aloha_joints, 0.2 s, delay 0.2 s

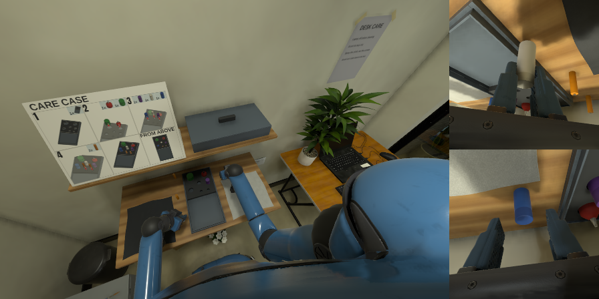R joints -4 3 92 -1 -66 1, 569 -188 89, 50 2 -87, -5 100 -1, 54. L joints -8 -16 110 19 -70 -40, 411 102 79, 35 -36 -87, 71 70 0, 21. Torso joints 804. Base. Camera 103 -24 905, 61 -20 -77, -32 -95 0
[-0.136, -0.279, 1.916, 0.330, -1.227, -0.698, 0.22, -0.063, 0.060, 1.610, -0.014, -1.146, 0.018, 0.57, 0.804, 0.000, 0.000, 0.000]

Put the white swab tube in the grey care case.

[-0.300, -0.070, 1.753, 0.168, -1.189, -0.336, 0.00, -0.063, 0.058, 1.612, -0.015, -1.147, 0.019, 0.57, 0.804, 0.000, 0.000, 0.000]
